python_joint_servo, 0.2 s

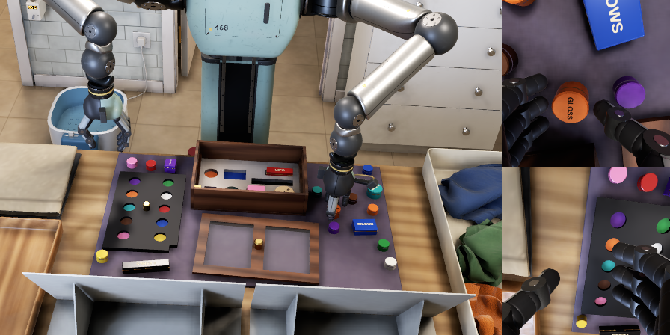R joints 138 62 -137 128 -74 14 49, 414 -332 177, 1 1 -100, -17 98 1, 50, tips 0 -35 145, 23 33 146, 0 33 146, -23 33 146. L joints 104 42 -126 107 -62 4 -45, 492 248 40, -2 0 -100, 95 -31 -1, 43, tips 0 16 145, 23 -44 147, 0 -44 147, -23 -44 147. Torso joints 717. Base. Camera 1822 -46 1314, -76 4 -65, 1 100 6
right.servo_j([2.401, 1.075, -2.398, 2.229, -1.288, 0.242, 0.859])
right.gripper.move(0.050)
right.move_thumb(0.000, -0.035, 0.145)
right.move_index(0.023, 0.033, 0.146)
right.move_middle(0.000, 0.033, 0.146)
right.move_ring(-0.023, 0.033, 0.146)
left.servo_j([1.823, 0.731, -2.201, 1.870, -1.083, 0.062, -0.792])
left.gripper.move(0.043)
left.move_thumb(0.000, 0.016, 0.145)
left.move_index(0.023, -0.044, 0.147)
left.move_middle(0.000, -0.044, 0.147)
left.move_ring(-0.023, -0.044, 0.147)
torso.move(0.717)
base.move(0.000, 0.000, 0.000)

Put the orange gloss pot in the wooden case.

left.servo_j([1.816, 0.729, -2.201, 1.869, -1.079, 0.057, -0.792])
left.move_middle(0.000, -0.045, 0.147)
left.move_ring(-0.023, -0.045, 0.147)
